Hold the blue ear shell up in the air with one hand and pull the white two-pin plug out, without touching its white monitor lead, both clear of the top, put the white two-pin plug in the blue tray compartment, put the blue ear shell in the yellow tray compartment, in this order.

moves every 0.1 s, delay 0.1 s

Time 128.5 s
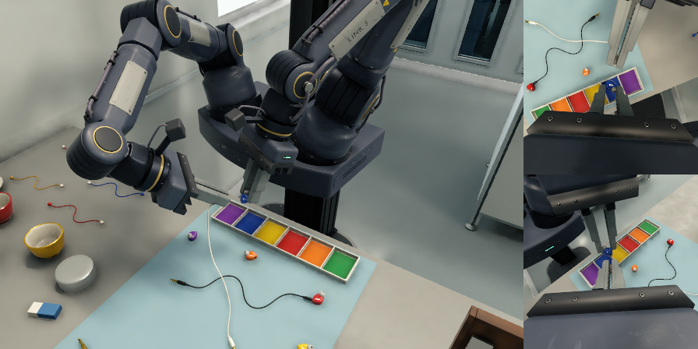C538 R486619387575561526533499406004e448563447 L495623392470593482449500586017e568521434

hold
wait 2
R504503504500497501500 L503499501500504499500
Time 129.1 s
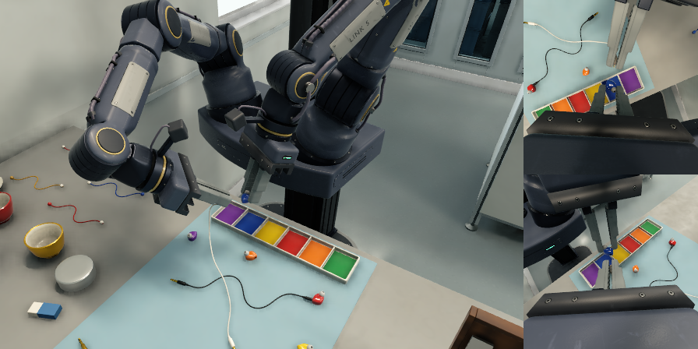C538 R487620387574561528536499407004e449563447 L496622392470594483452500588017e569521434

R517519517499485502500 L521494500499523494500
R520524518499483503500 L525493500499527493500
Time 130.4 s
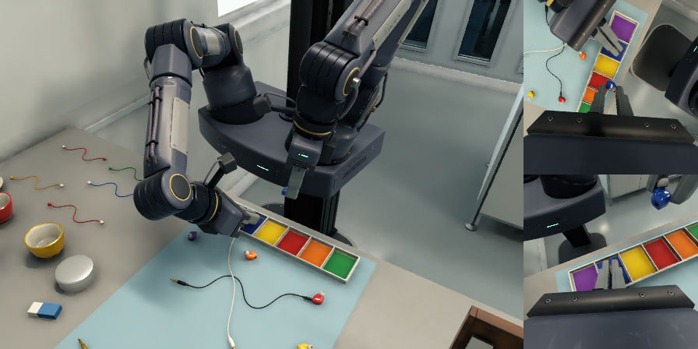C538 R498640397558566548564500423004e459571441 L515618391482598500523505597017e572521441

hold
hold
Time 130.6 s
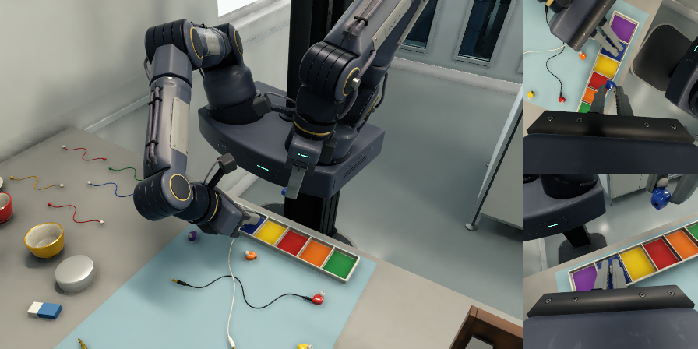C538 R498640397558566548564500423013e459571441 L515618391482598500523505597017e572521441

hold
hold
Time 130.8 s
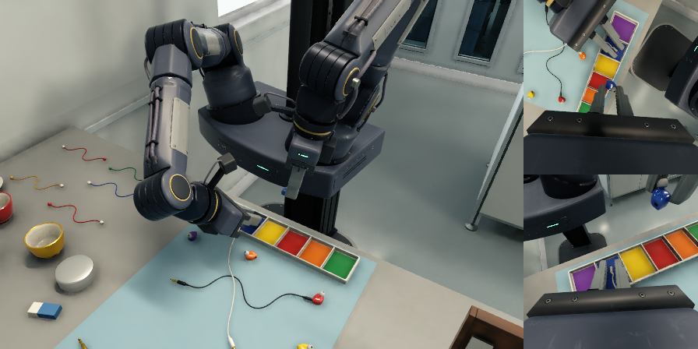C538 R498640397558566548564500423014e459571441 L515618391482598500523505597017e572521441

R500495501 L496505500
R499490502500500500503 L492513499
R497483505 L486525498
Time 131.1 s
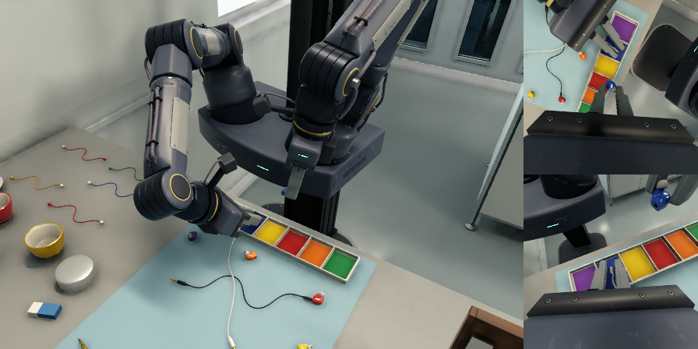C538 R498640397558566548564500423014e459571441 L515619390482598499523505597017e572521440

R493478510500500500518e498481509 L482534497
R486474517 L483537497
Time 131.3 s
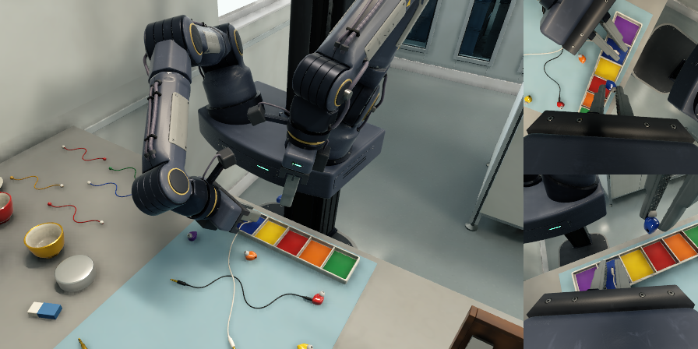C538 R497637398558566548564500423014e459569442 L512624390482598500523504597017e569521435

R480473524500500500523 L487534498
R478474527 L493525500
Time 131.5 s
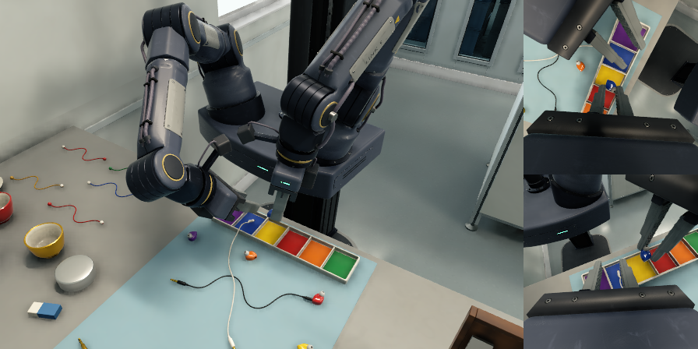C538 R495631401558566548564500423031e457563445 L508632389482598500523504597017e565523426

R478475527500500500504 L498518501
R483481522 L500510501
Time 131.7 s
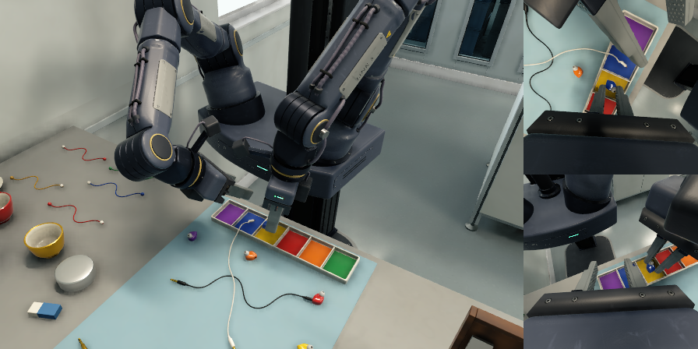C538 R489625407558566548563500423050e453553452 L506639388482598500523504597017e561525420

R488487516 L500505501
R494494508 L500501501
